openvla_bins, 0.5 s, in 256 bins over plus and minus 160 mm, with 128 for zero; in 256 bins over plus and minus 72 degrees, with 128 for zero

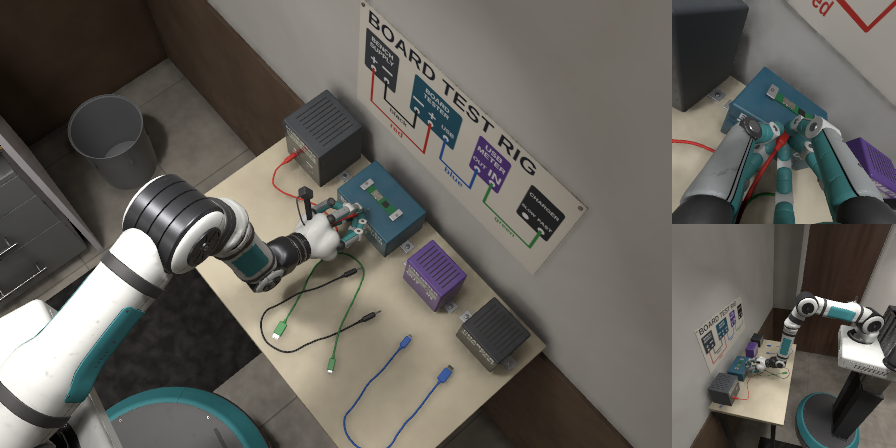R 39 -16 1394, 71 -39 59, 52 86 -6, 8, tips 0 -14 146, 14 -5 147, 8 9 145, -6 9 145, -11 -3 145. Base. Camera 1369, -1 -39 -92

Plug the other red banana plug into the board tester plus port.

106 146 124 129 129 128 0 128 129 127 127 128 127 127 126 126 129 127 127 129 128 127 128 128 128
